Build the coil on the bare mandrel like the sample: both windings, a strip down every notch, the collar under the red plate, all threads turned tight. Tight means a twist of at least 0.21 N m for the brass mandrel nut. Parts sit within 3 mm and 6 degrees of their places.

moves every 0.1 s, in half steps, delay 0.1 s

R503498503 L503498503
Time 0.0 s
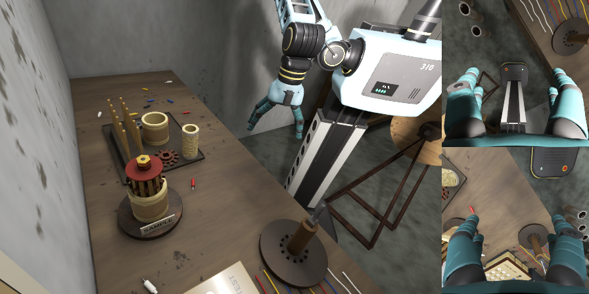C539 R548581373500600500599500486112t519434631i519566631m481566631r481434631e548498445 L638560324500600500401500514112t519566631i519434631m481434631r481566631e706517359

R503494503 L503494503
R503480503e498482496 L503482503e497484500
R502462501e498464496 L503464503e497464500
R502444501e500448497 L503444503e497448500
R503432503e500444500 L503432503e496442502
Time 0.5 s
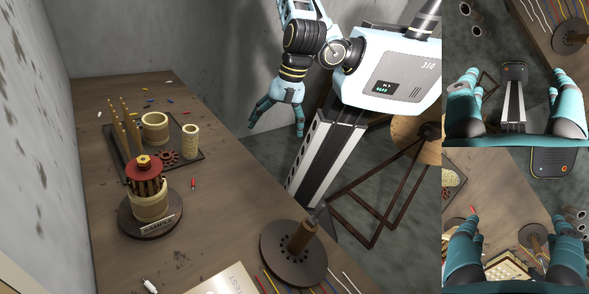C539 R548578373500600500599500486112t519434631i519566631m481566631r481434631e548496445 L638558324500600500401500514112t519566631i519434631m481434631r481566631e705515359

R503432503e500442500 L503432503e494442500
R503436503e500442497 L503438503e496442502
R502440501e500444497 L503442503e497444500
R502448501e498446496 L502448501e498448499
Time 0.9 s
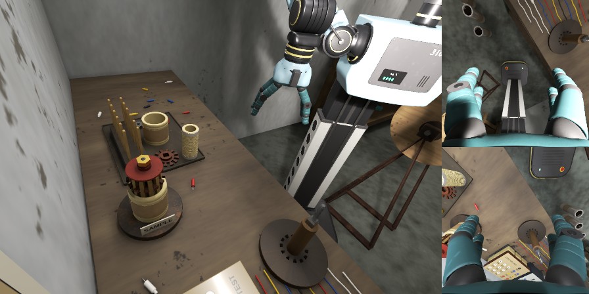C539 R548568374500600500599500486112t519434631i519566631m481566631r481434631e549486446 L638547324500600500401500514112t519566631i519434631m481434631r481566631e705505359

R503462503e495452493 L502462501e500456497
R503480503
L503492503
hold
